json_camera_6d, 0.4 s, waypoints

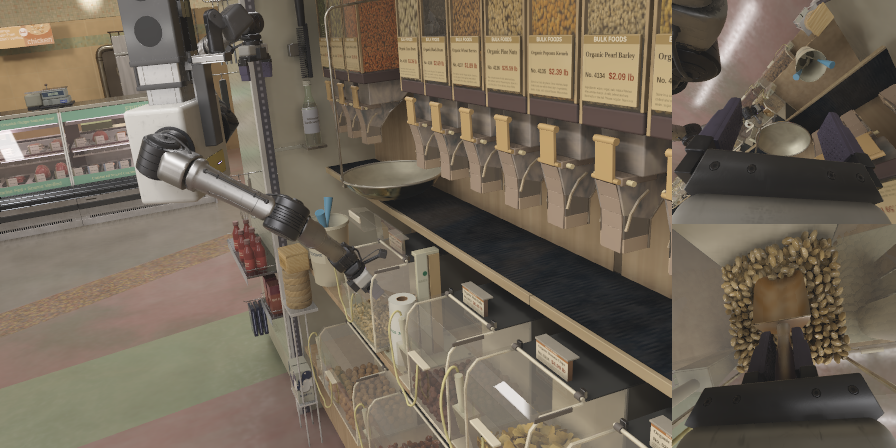R 128 216 1961, 63 65 43, 31 30 -90, 22. L -275 -517 2135, 10 94 32, 63 -31 71, 94. Base. Camera 995, -10 -94 -32
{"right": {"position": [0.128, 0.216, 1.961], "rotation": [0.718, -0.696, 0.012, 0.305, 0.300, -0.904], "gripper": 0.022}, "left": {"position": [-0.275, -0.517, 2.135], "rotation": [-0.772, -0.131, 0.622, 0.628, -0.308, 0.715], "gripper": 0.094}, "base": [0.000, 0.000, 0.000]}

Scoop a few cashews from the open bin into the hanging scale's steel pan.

{"right": {"position": [0.103, 0.185, 1.944], "rotation": [0.503, -0.857, -0.115, 0.314, 0.306, -0.899], "gripper": 0.000}, "left": {"position": [-0.276, -0.517, 2.135], "rotation": [-0.772, -0.132, 0.621, 0.628, -0.308, 0.715], "gripper": 0.094}, "base": [0.000, 0.000, 0.000]}
